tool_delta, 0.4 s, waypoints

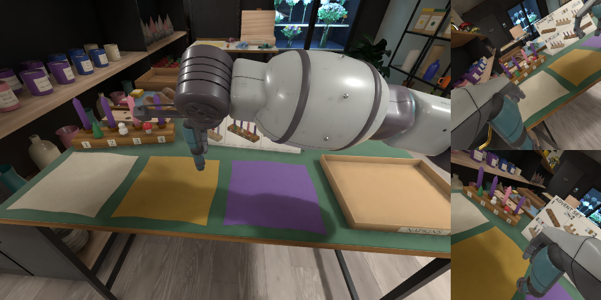R -68 320 402, 0 100 1, -15 -1 99, 44, tips 21 25 153, 30 90 155, 5 90 154. L -526 303 244, 6 100 3, -16 4 -99, 119, tips 21 13 152, 30 -130 154, 6 -130 154. Base. Head 4 37. Camera 446, 0 60 80, 100 0 0

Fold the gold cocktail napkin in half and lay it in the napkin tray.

R500500500500500500499t500500500i500499500m500499500 L608393514502511516500 B500500500 E500500
